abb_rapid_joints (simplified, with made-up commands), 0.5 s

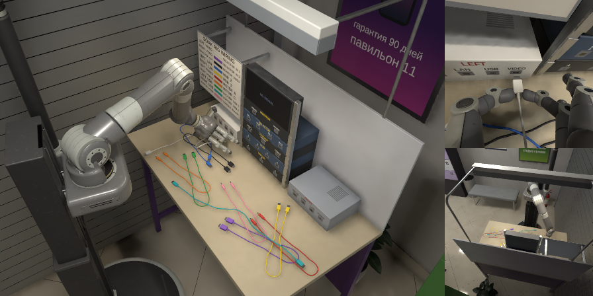R joints -24 73 26 91 74 -61 56, 654 368 46, 72 -4 -70, 7 -99 13, 12, tips 0 -20 158, 30 95 176, 0 16 161, -30 95 176. Torso joints 953. Camera 146 -994 1338, 25 68 -69, 94 -35 0
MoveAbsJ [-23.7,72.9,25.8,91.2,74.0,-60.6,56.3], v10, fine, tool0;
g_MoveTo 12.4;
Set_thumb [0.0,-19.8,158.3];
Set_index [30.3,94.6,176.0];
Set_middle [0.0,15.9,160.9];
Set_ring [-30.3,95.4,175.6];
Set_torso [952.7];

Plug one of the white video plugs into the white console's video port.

MoveAbsJ [-23.8,73.6,25.6,89.3,74.3,-60.2,55.0], v30, fine, tool0;
g_MoveTo 0.0;
Set_thumb [0.0,-15.8,156.3];
Set_middle [0.0,8.9,156.9];
Set_ring [-30.3,95.5,175.5];
